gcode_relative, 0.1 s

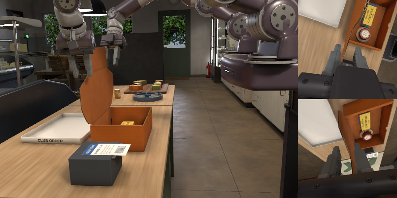R 589 -168 270, 4 46 -89, -99 11 1, 30. L 590 163 271, 5 -46 -88, -99 -12 0, 30. Base. Camera 299 949 351, 12 -97 -21, -99 -11 -3

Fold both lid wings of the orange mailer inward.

T1 G91 G1 X-0.6 Y4.5 Z-11.9 A0.0 B-0.5 C-0.5 S29.9
T2 G91 G1 X-1.2 Y-4.5 Z-12.4
